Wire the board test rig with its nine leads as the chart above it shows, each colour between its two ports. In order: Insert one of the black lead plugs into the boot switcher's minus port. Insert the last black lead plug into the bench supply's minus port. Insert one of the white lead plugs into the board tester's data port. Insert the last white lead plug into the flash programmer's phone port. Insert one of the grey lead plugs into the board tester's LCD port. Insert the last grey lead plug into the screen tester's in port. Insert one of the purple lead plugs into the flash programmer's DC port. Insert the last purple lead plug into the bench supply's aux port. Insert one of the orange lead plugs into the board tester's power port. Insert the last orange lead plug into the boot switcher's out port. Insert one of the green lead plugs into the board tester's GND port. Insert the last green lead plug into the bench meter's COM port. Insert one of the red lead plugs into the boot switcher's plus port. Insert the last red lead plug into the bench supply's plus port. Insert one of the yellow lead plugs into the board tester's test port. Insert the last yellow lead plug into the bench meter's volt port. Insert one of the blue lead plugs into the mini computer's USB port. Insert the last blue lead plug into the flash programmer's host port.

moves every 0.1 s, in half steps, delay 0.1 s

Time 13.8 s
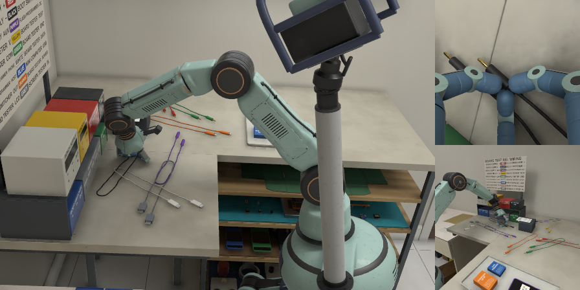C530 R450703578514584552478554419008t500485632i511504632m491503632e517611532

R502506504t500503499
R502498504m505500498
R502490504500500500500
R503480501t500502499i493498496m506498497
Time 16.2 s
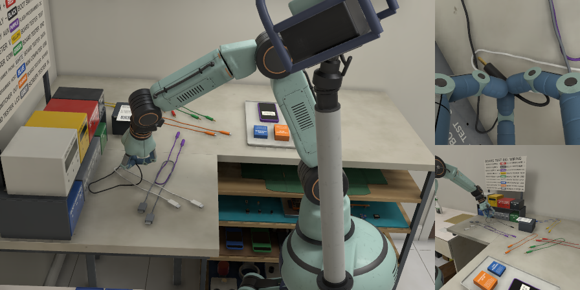C530 R452688538476590536553543427001t500492630i509502633m492502633e545590522

R508508404507428510500
R508508404512432510500
R508508404515436513500
R508510404516440514500
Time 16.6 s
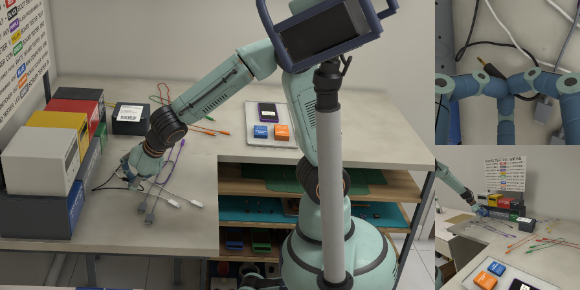C530 R453690517454585524579552467001t500492630i509502633m492502633e552587521

R503510407516446514500
R481518427518454513500
R460528451514464511500
R456528475508480507500
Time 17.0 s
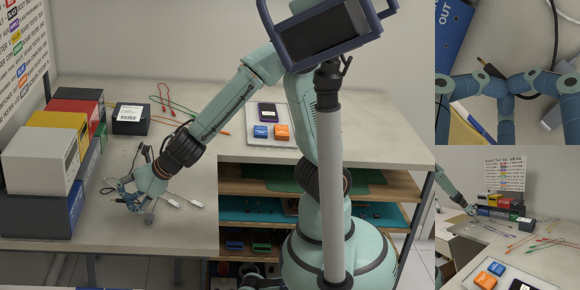C530 R451693498439577515579561506001t500492630i509502633m492502633e548589518

R463520494503492505500
R476510501
R490502503500500500500
hold
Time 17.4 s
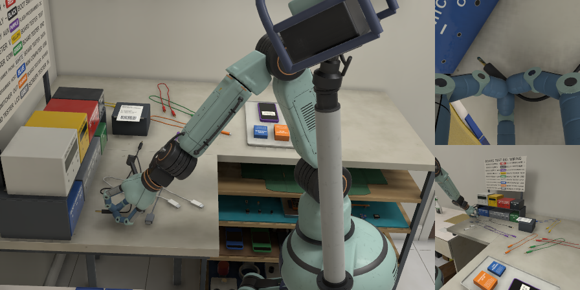C530 R444697496436576512577563513001t500492630i509502633m492502633e543591516

hold
R487500500500502500500
R473500500499504498500
R466500499499504498500
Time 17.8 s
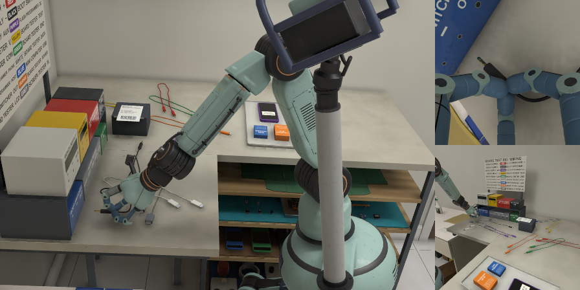C530 R442697496436576513577563512001t500492630i509502633m492502633e541592515

R470498497499504498500
R481498498
hold
hold
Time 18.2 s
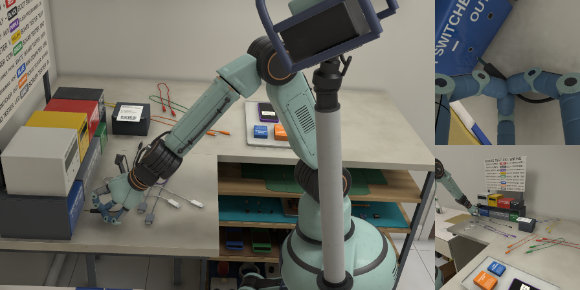C530 R437696496438577514578562510001t500492630i509502633m492502633e539593514

hold
hold
R487496502500502500500t500507496i484494487m516493487
R479494502i483493487
R480500501
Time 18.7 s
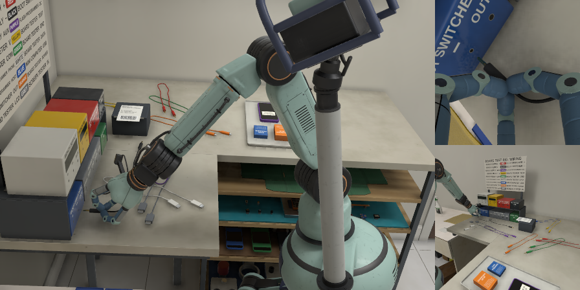C530 R436696496438577514578562509001t500492630i509502633m492503633e537594514

R488504499t500508495i483493486m517492486
R492506497
R494506496
R495502498
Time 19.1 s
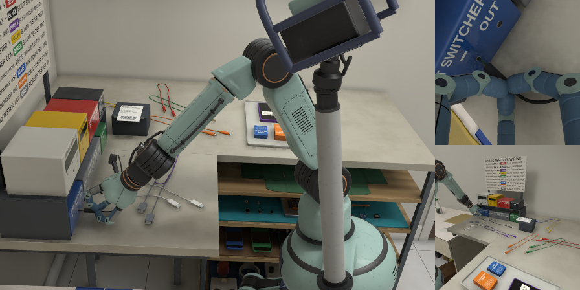C530 R433697496438577515578562509001t500492630i509502634m492503634e535595513

R496500500
R496498502
R496496502
hold
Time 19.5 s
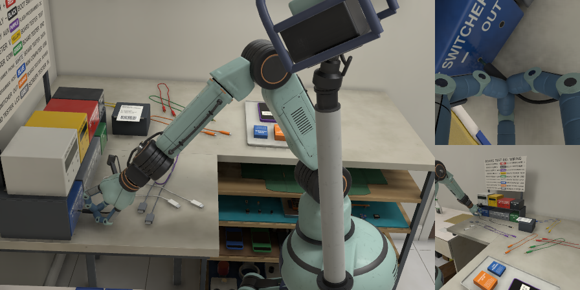C530 R432697496438577515578562509001t500492630i509502634m492503634e535595513

hold
hold
R491500500t500512491i477489478m523489478
R487500500t500516488i473487472m526486472
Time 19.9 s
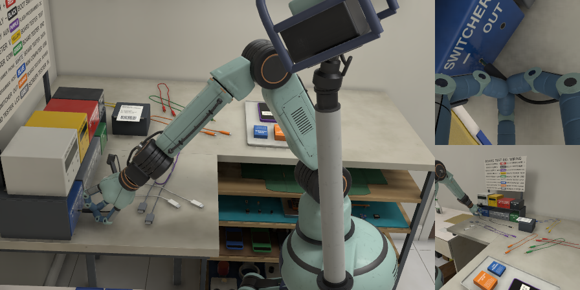C530 R432697496438577515578562509000t500493630i509503634m492503634e535595513

R485500501t500516487i473487471m527486471
R485500501
R484500499
R481500498i472486470
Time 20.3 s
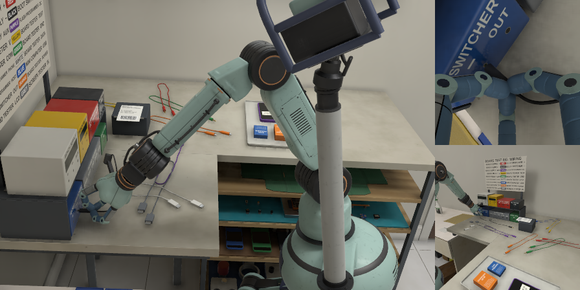C530 R430696496438577515578562509000t500494630i509503634m492504634e534596513

R479500499t500515487
R480502501
R482500500501500502500
hold
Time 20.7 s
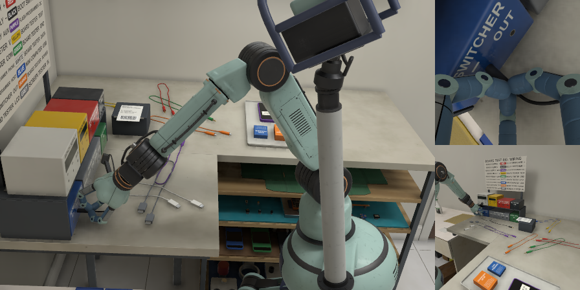C530 R429696496438577515578562509000t500495630i509504634m492505634e533597513

hold
Rm528483470
Rm527484471
R489502501t500511490i475486475m524485475
R496502502t500501496i487493487m512492487
R498502501t500491501i502502496m497501496
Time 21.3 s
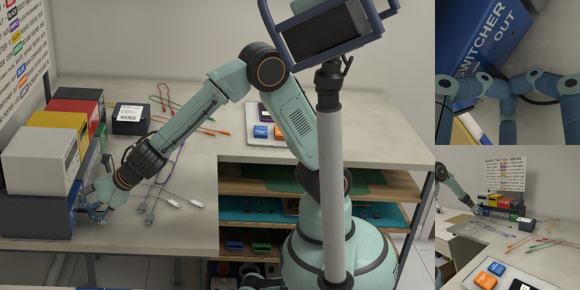C530 R429696496437577515578562509000t500495630i509504634m492505634e533597513

R498502501t500488503i507505499m492505499
R500500500t500487504i508507500m491506500
R506500499t500492503
R518492500t500498501i503502501m498502501
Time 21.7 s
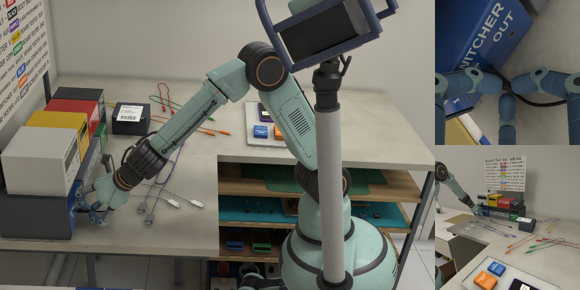C530 R429697496437576515578562509019t500482633i515508632m485508632e533596513

R534480501499502498500t500501500
R547470514496512496500i500499500m501500500
R555460538487528493500
R543466568483542488500
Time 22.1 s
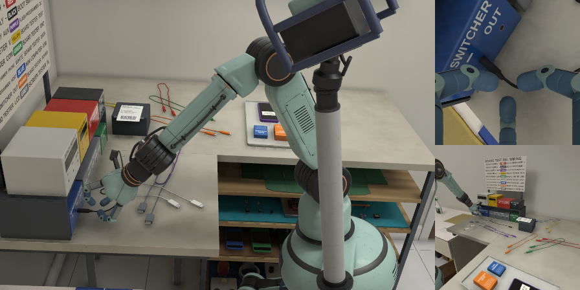C530 R437691498440578517579561502021t500482633i516509633m484510633e542591516

R521480595479552486500i499500500
R504490607479560486500
R501492609482566487500
R502492606487568487500
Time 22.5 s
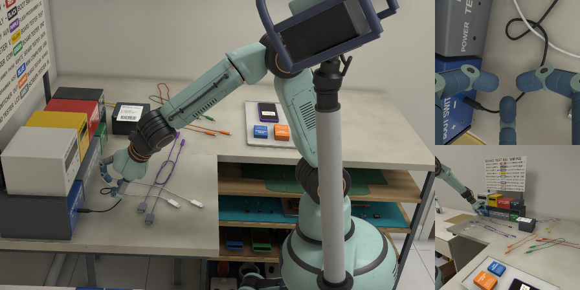C530 R442687519456586526577551461020t500482633i516509633m484509632e543591520

R501492605490570489500
R500492603495570494500
R499492601499570494500
R500492603503570496500
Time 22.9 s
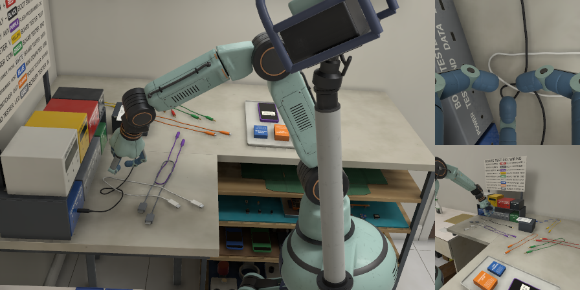C530 R443685542478591536549542424020t500482633i515509633m484509632e535595523

R500494607508572498500
R500492612512570501500
R500492612514564502500
R502498602516554501500
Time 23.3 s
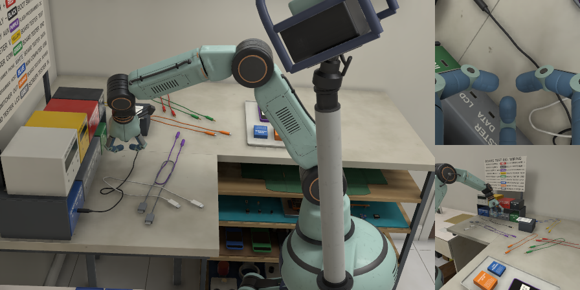C530 R444683566501589546504546411020t500482633i515509633m484509632e525603529

R501508587514544502500
R502518557513528503500
R502530526508516503500
R500526504
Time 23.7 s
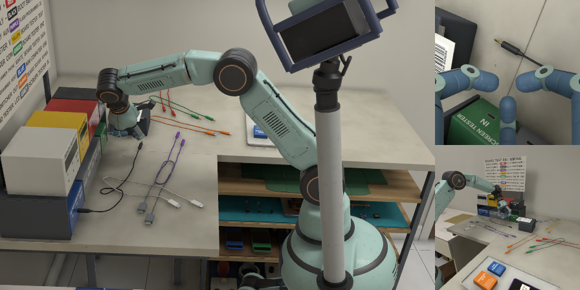C530 R445686582514584552479553418020t500482633i515509633m484509632e518610533

R500514500502502499500
hold
R499500498
hold
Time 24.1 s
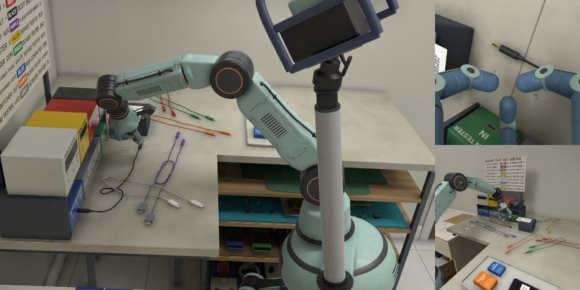C530 R445689583515584552477554419020t500482633i515509633m484509632e517611533

R505512506500492500500
R515530517500480500500
R522540522500476500500
R522542522501476502500
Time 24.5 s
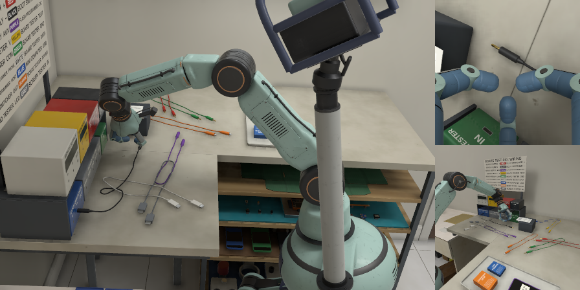C530 R447693585510584554485555418020t500482633i515509633m484509632e520608534

R515540517501482502500
R509532509500490500500
R503528505
R500526504
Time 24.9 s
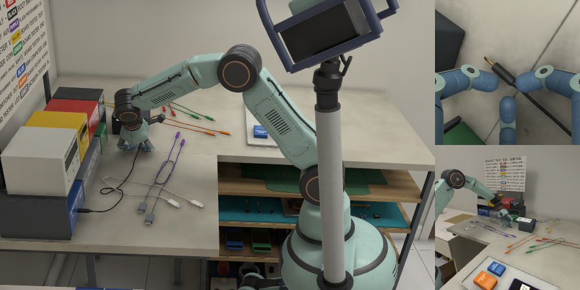C530 R450701588504584555494555416020t500482633i515509633m484509632e521608535

R500518504
Rm499501501
hold
Ri500503502m500502502
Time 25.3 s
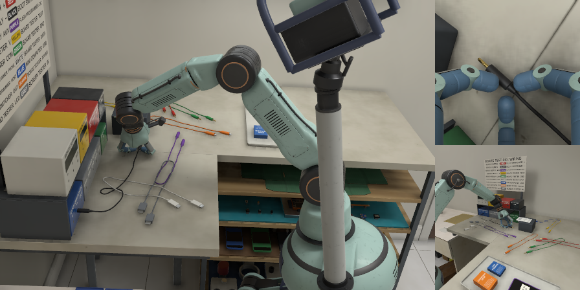C530 R449702588504584554494554416019t500482633i515507632m485507631e521608535

Rt500501500
Rt500505499i496500501m503500501
Rt500505500m504499501
R501514506502500499500t500505500
Rt500499500i495500500m504499500
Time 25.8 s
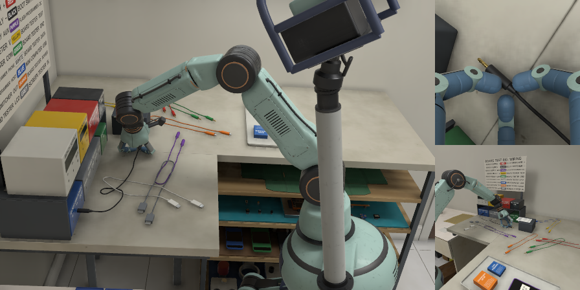C530 R449702588504584554494554416012t500486632i513505632m487506632e521608535

Ri495500500m505499500
Ri496499501m505499500
R499512503i500502500
Ri499502500m501502500
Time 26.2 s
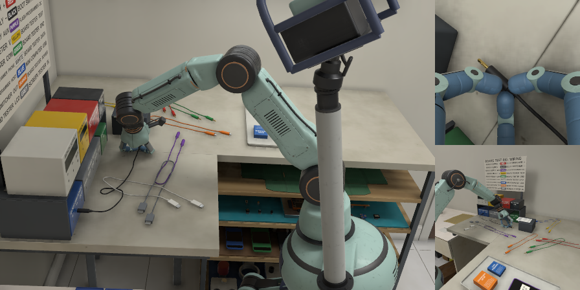C530 R450703588504584554494554416008t500485632i510503632m490503632e521608535

Rt500503499i495500497m505500497
Rm504500497
hold
hold
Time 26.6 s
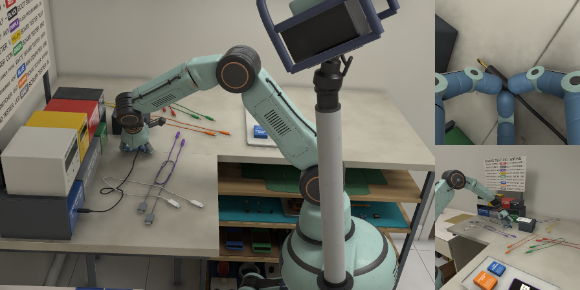C530 R450703588504584554494554416008t500486631i511503632m491503632e521608535

hold
hold
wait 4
R500506504
R500502504
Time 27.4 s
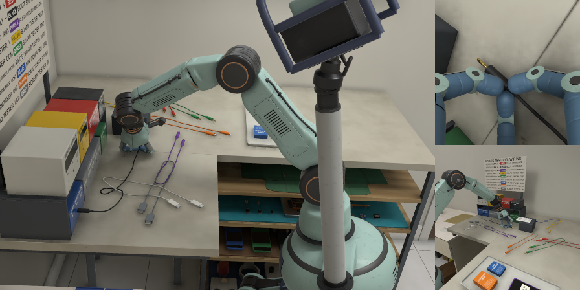C530 R450703588504584554494554416007t500487631i511503632m491503632e521608535

R499492503
R501482502i494500497m505499497
R500472500t500501500i494499497
R500466500t500502499i494498496m506498496
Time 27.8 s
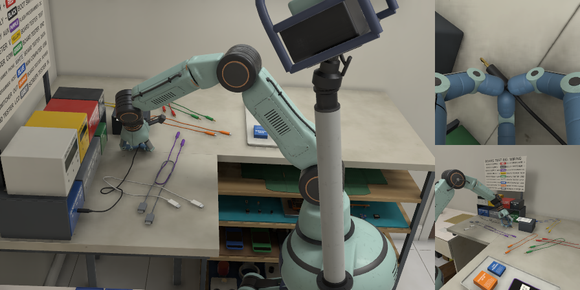C530 R450699589504584554494554416006t500487631i509504632m491504632e522607535

R500462500t500503499i492497496m508497496
R500464500t500504498i492497495m509497495
R499472498i491496494m509496494
Rt500504498i489496493m510496493
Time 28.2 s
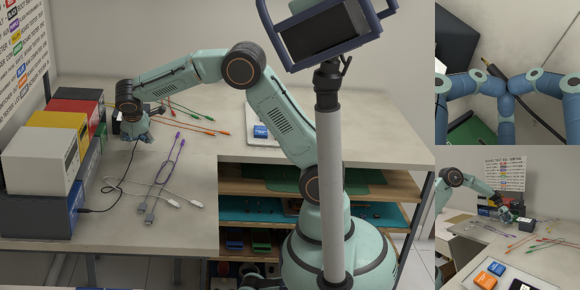C530 R450692589504584554494554416004t500490630i509504632m491503632e525604534

Ri489495492m511495492
Rt500503499i488496492m512496492
Rt500504498i487495491m513495491
R500488500500498500500t500505498
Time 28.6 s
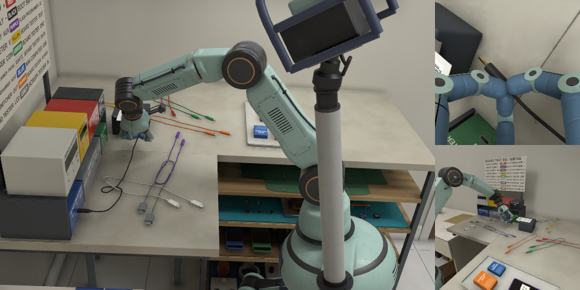C530 R450692589504584554494555416002t500491629i509502632m492502632e525604534

R501468497497494499500i486495490m514495490
R501458475495486498500
R500460442490476498500t500505497
R500468420489468496500m515494489
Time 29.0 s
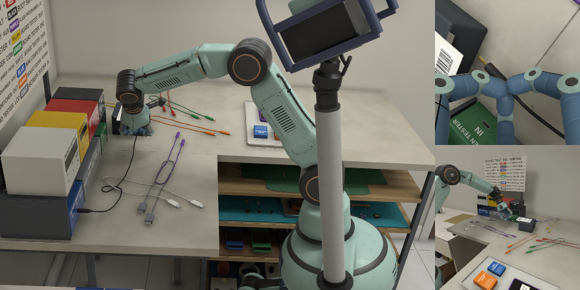C530 R449684582499586551504551414001t500492630i509502633m492502633e530600532

R499474413487464497500
R500476411487460497500
R501476412488456499500
R500476411489452501500
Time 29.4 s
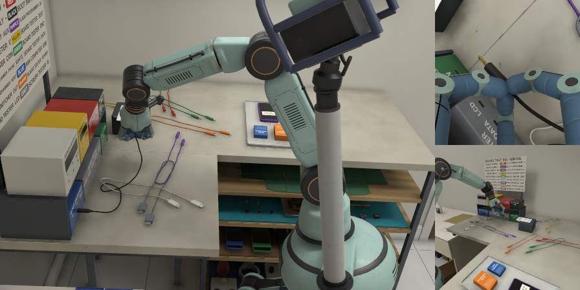C530 R449678562486590542531544416001t500492630i509502633m492502633e539593527

R501476412490450503500
R501476412493448504500
R501476412496448504500
R501476412497448508500
